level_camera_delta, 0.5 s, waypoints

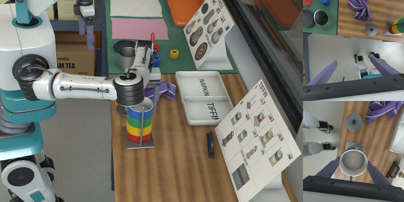R 28 1058 1347, 0 100 0, 99 0 17, 99. L -216 941 1637, 0 100 0, 35 0 -94, 128. Base. Camera 1222, 4 61 79, 100 -7 0

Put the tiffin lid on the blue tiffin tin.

R496449514500500500477 L494500516
